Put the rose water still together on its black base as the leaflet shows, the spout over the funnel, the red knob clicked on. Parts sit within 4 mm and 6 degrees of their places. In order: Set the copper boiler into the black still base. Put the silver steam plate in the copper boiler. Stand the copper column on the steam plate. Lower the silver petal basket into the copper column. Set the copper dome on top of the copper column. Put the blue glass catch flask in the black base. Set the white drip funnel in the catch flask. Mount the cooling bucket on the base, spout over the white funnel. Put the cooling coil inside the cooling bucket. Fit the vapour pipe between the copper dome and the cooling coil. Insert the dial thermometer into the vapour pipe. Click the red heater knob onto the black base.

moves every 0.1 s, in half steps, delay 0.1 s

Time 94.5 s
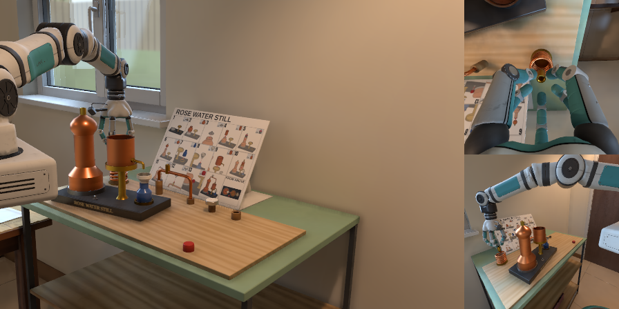C513 R399582637500600499505501600037t500473647i525492647m516522646r484521646l475492646e391500537

R499534496t500505500i495502499r503496500
R499536496t500505500i494502499m497497500r503496500l504501500
R500532494t500505500i495502500m497497500r503496500l504502500
R500520494t500505500i496501500m497496500r503496500l504502500
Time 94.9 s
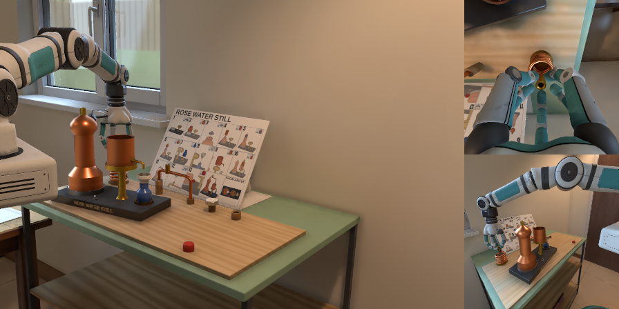C513 R399589638500600499505501600028t500479647i520494646m514519646r487518646l479493646e391503538

R499508496t500505500i495501500m498496500r503496500l505502500
Rt500505500i495501500m498496500r503496500l505501500
R500498497t500501500i495502500m497496500r503496500l505501500
Rt500499499i500500499m497496500r500500499l500500499
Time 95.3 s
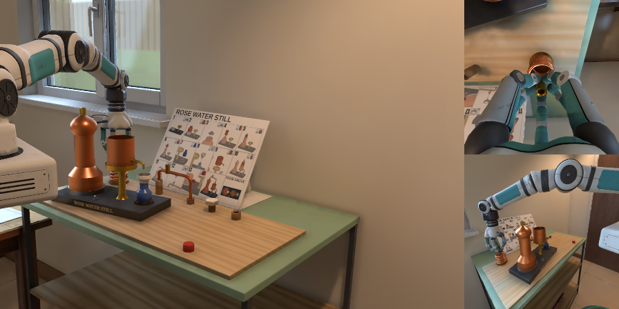C513 R399592637500600499505501600018t500484647i515495647m511515647r490514647l484495647e391505539

Ri500500499m497496500r500500499l500500499
Rt500504498i494502497m498498498r503496497l505502497
Rt500509497i488504495m495493495r507490495l512504495
Rt500511495i485505492m493490492r509487493l516505492
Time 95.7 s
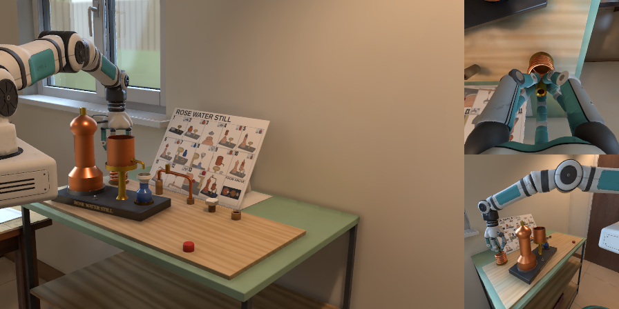C513 R400592638500600499505501600016t500483646i514495647m509512647r490514647l484495647e391505539

Rt500510495i485505492
Rt500510495i485505491m492490492r509488492
Rr509487492l515504492
Ri484505491
Rr509487491l516504491
R499496496t500511494i484505490m491489492r509486491
R499482496i483505490r510486490l517504490
R502464496
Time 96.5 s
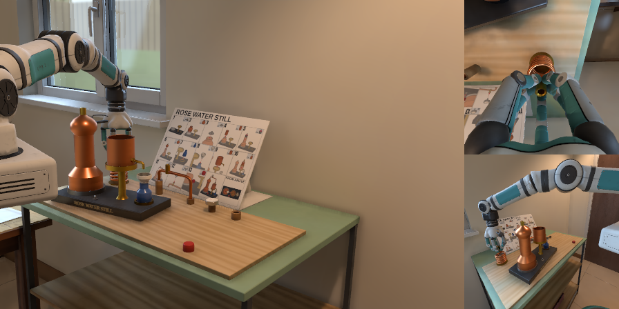C513 R400592637500600499505501600014t500485647i513496647m509511646r491512647l485495647e391505539

R507438489t500512493i482506489m490488491r511485489l518505489
R516420479
R530408464t500513492i481506487m489487490r511484488l519505488
R544408453t500513493i481506488
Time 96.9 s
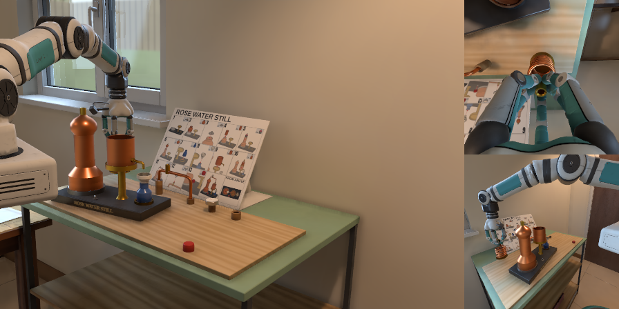C513 R402579635500600500505500600013t500485646i513496647m509511646r491512647l485495647e391496536

R550410442
R551414436
R548414433
R545414433
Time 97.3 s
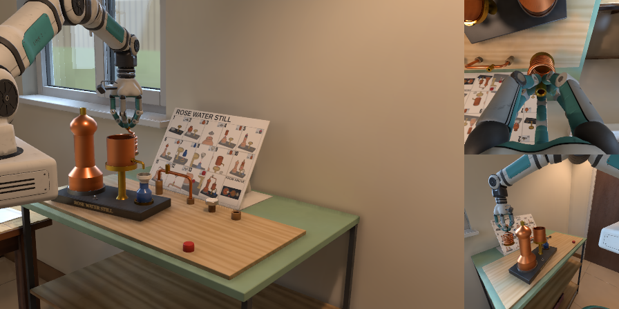C513 R413561623500600500505500600013t500485647i513496647m508511646r491512647l485495647e395477526

R541414431
R536416428
R527418420
R514422415500498500500
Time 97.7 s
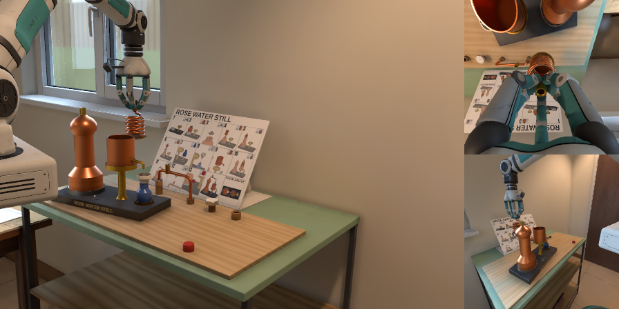C513 R421544609500600500505500600013t500486647i513496647m508511646r491512647l485495647e397461513

R502426409
R491434406
R482448405
R478466409
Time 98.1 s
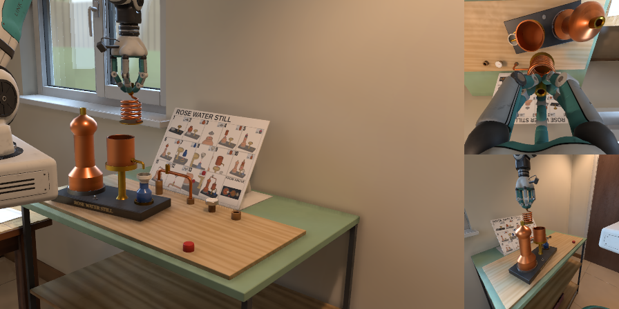C513 R421529590500600501504499600013t500486647i513496647m508511646r491512647l485495647e395447495

R479498423
R485526442
R493540467
R497538484
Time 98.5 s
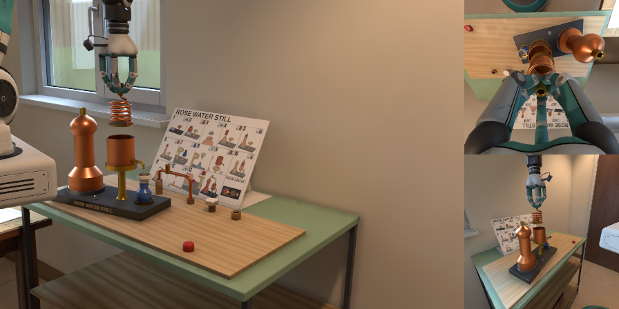C513 R418531576500600501504499600013t500486647i513496647m508511646r491512647l485495647e391440481

R499526493
R499512496
hold
hold
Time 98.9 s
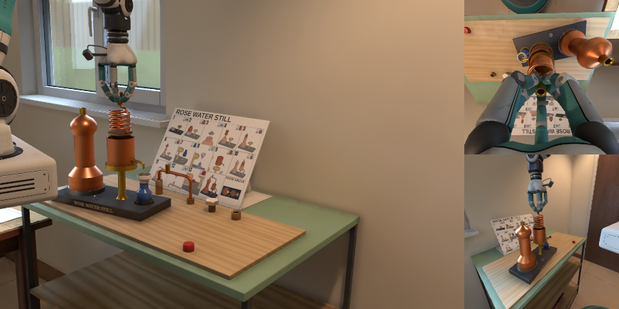C513 R417536575500600500504500600013t500486647i513496647m508511646r491512647l485495647e391441481

hold
R500498497
R500504497499500498500
R502506496i481505488m489488491r512484488l520504488
R499506496497500500500
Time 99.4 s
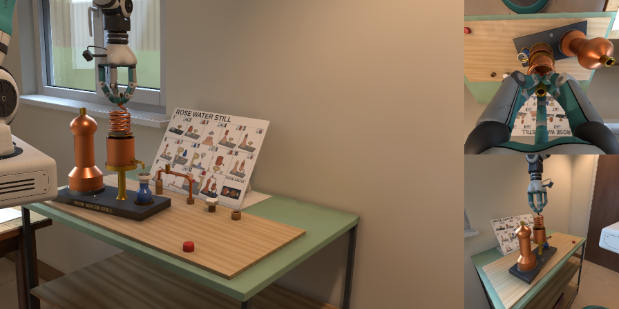C513 R417537575501600499504501600013t500486647i513496647m508511646r491512647l485495647e391441482

R499506496
R500506497
R500506497
R500506497
